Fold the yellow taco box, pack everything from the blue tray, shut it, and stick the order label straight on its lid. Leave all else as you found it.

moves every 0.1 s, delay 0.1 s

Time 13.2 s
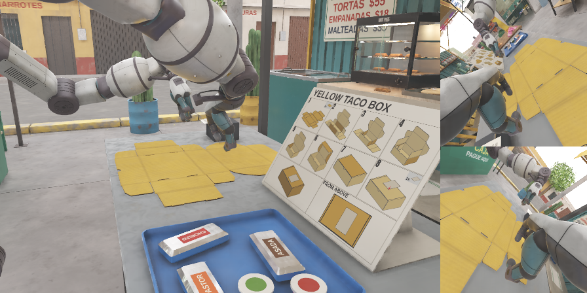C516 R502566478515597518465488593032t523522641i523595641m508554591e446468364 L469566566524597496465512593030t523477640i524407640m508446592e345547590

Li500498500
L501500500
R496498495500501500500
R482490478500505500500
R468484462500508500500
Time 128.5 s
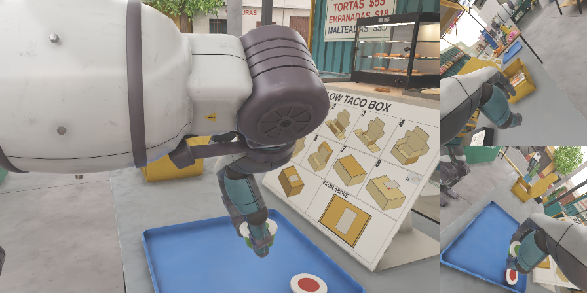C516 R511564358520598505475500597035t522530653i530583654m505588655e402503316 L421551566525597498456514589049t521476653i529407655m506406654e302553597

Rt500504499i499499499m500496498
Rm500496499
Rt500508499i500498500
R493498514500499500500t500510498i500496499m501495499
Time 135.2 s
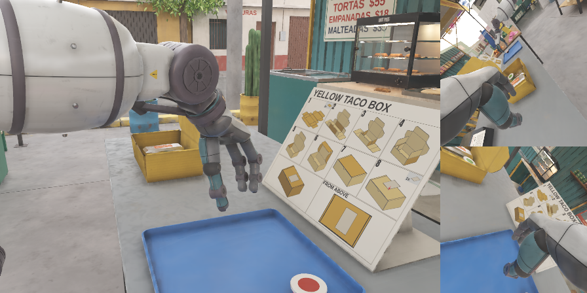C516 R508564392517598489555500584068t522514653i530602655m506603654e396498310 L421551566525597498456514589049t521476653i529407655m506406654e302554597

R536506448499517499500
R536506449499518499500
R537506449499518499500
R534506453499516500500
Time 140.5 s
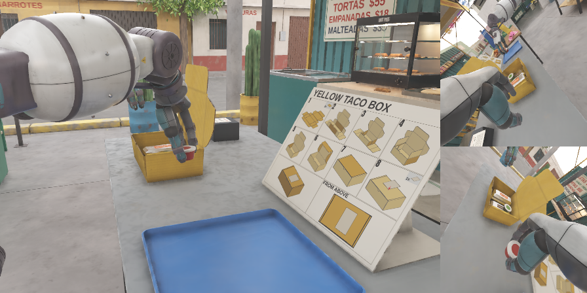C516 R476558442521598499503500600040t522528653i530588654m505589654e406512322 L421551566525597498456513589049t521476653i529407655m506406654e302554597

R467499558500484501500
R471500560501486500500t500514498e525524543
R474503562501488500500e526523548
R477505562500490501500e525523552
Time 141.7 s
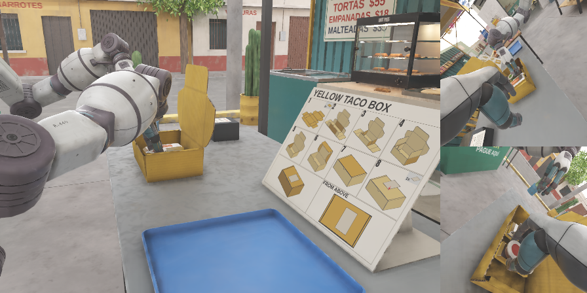C516 R451579498519598508463500593040t521528653i530588654m506588654e422540365 L421551566525597498456513589049t521476653i529407655m506406654e302554597

hold
R501500500i500501500m500501500
Rt500499500m500501500
Rt500497500i500503500m500503500
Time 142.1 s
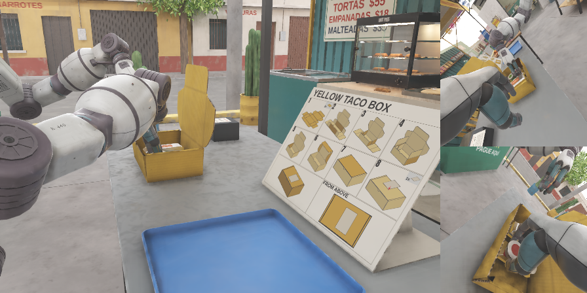C516 R451580499519598508463500593044t521526653i530590655m506590654e422541365 L421551566525597498456514589049t521476653i529407655m506406654e302554597

Rt500493500i500507500m500507500
Rt501490500i500510500m500509500
Rt501493500m500507500
Rm500504500
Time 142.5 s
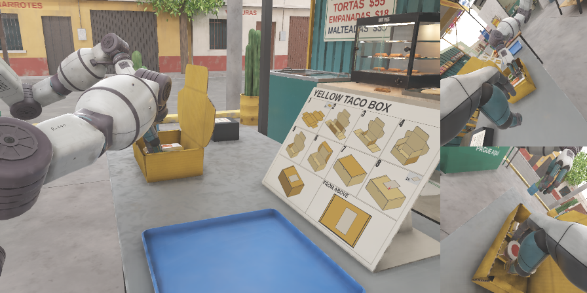C516 R451580499519598508463500593057t521519653i530596655m505596654e422541365 L421551566525597498456514589049t521476653i529407655m506406654e302554597

Rt500499500m500503500
hold
hold
Rm501501500
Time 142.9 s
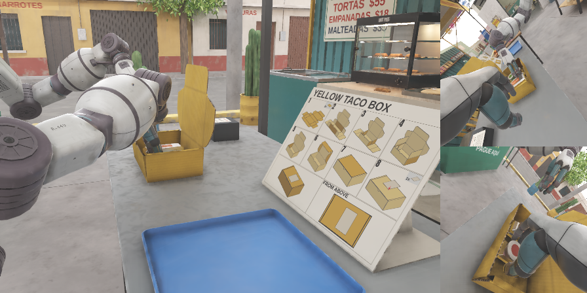C516 R451580498519598508463500593064t521516653i530600655m505601654e422541365 L421551566525597498456514589049t521476653i529407655m506406654e302554597

hold
hold
R500471499 L518495504495508501500t500504500i500496500m500497500
R502444495 L537490508490517502500t500503500i500498500m500498500
R512443479503500501500 L546488510488520502500t500506500i500495500m500495500
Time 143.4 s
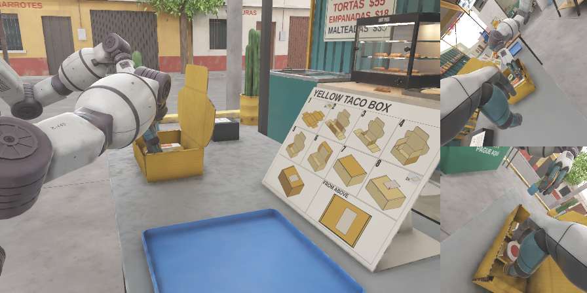C516 R451575498519598508464500593065t521515653i530600655m506601654e423540365 L423550566524597494460516590051t521477653i529406655m506406654e306553597

R520460460505499503500m499499500 L546490509488519502500t500502500i500499500m500499500
R526473445507499503500 L544488507489519502500t500504500i500496500m500496500
R529482440508499504500t500498500i500502500m500501500 L544487507490519502500t500501500i500499500m500499500
R537486446509495507500t500496500i500504500m500504500 L544489508490518502500t500505500i500496500m500496500
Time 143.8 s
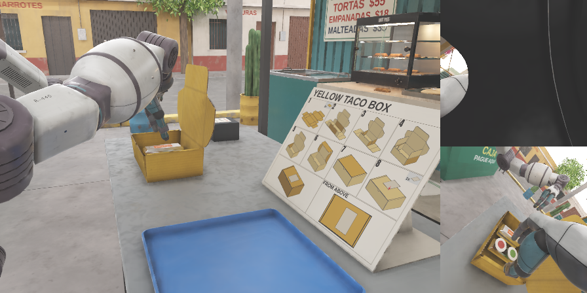C516 R459556484517597515463493593065t521515653i530600655m506601654e422530352 L443545569516594470487533594059t521481653i529402655m506402654e336547595

R546485457509490509500t500499500i500501500m500501500 L542490508491517502500t500507500i500493500m500493500
R552485475508484510500t500497500i500503500m500503500e517495520 L527495505495511501500t500510500i500490500m500490500
R553485492508480511500t500494500i500506500m500506500 L510499502t500511500i500489500m500489500
R548485502507479511500t500497500i500503500m500503500 Lt501509500i500492500m500492500
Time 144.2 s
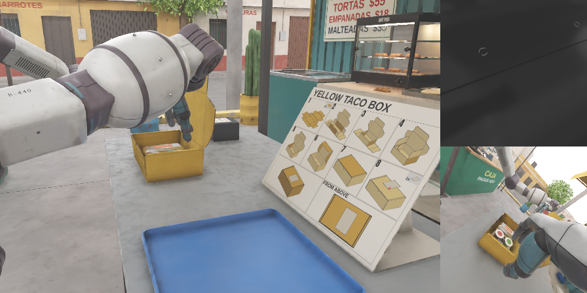C516 R477549465502595530452475584070t521513653i530603655m506603654e421526347 L459540571505589454509545589074t521489653i529395655m506395654e362534589

R541486505505481510500t500495500i500505500m500505500
R538487504504482509500t500494500i500506500m500506500
R532490503503486507500t500493500i500506500 Lt500501500
R517495502501492503500m500504500
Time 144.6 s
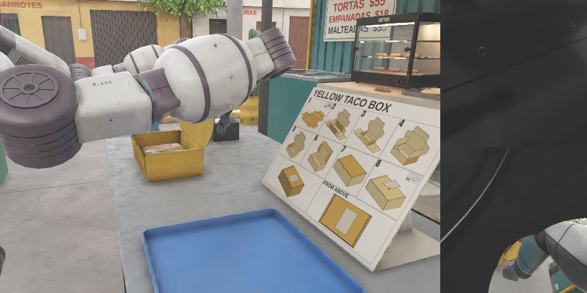C516 R495543467478590537436458564082t521507653i530610655m506610654e437522373 L458540572505589455509544589090t522497653i530387655m506387654e362534589

R504499501t500498500
hold
hold
hold
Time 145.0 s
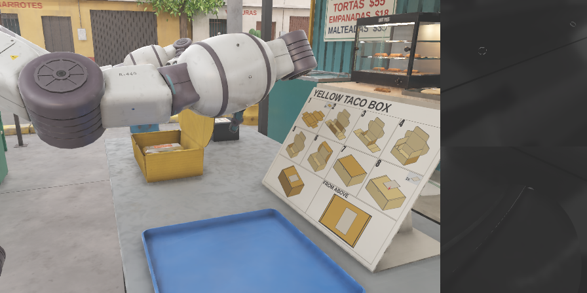C516 R499542467472589537433455558091t521502653i530613655m506613654e441519381 L459540571505589455509544589091t521498653i530387655m506387654e362534589

hold
R501502500 L501500501
R501501500 L501500501
hold
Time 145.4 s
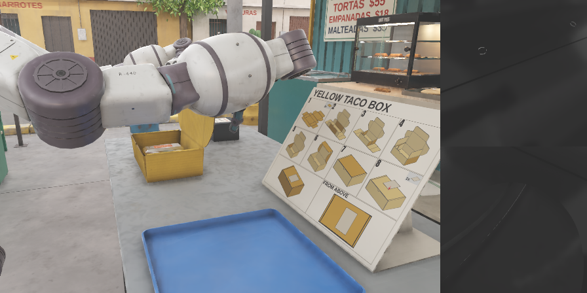C516 R499542467473589536432455559091t521502653i530613655m506613654e441519381 L459541572505589455509544589091t521498653i530387655m506387654e362534589

hold
hold
R496501513502495503500 L506500487497505501500e510494497
R491501526503490505500 L512500474494510501500e519486496
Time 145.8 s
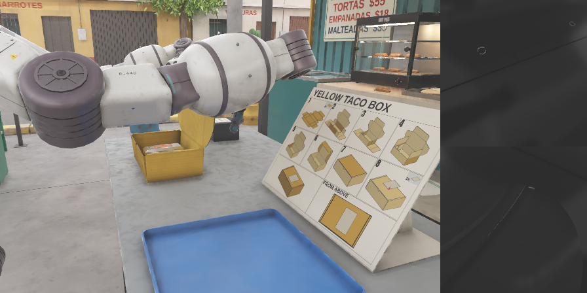C516 R499542467472589537432455558091t521502653i530613655m506613654e441519381 L459540571504589455509545589091t521498653i530387655m506387654e362534589

R490502534504488505500e509495535 L515502470493512501500e522481495
R490501533504489505500t500502500i500499500m500498500e510489531 L515502471493511501500t500498500i500502500m500502500e521481495
R488500531502494504500t500503500m500499500e505494522 L513500470t500496500m500501500e514486497
R487500527501500502500t500509501i500495500m500497500e500503510 L509500472498499500500t500498500i500501500m500501500e502492503
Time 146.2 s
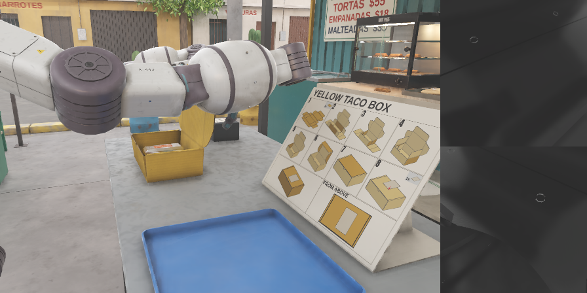C516 R494542481459584536428446544089t521503653i530613655m506613654e445517395 L465541558494584446523554581089t521497653i530388655m506388654e371527587

R488501515500508500500t500502500i500498500 L501501481500492500500t500496500i500503500m500504500e484504511
R490502503499515499500t500504500i500496500m500494500 L495502491501485500500t500494500i500507500m500507500e468516517
R492501495499520499500i500496500 L491501497501481500500i500505500m500505500e458521520
R492500493499521499500t500504500i500494500m500494500 L489501499501479500500t500494500i500505500m500505500e454520520
